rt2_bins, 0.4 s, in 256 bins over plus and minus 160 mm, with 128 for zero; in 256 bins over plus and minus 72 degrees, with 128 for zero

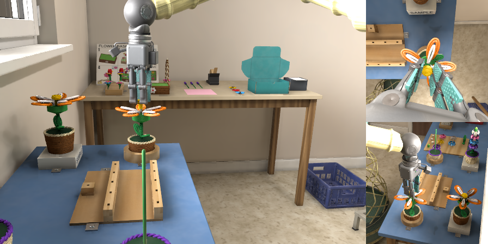R 741 -334 187, 1 1 -100, -6 -100 -1, 23. Camera 516 585 377, 10 -96 -27, -99 -11 2

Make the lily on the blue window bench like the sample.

0 126 128 123 127 129 128 233
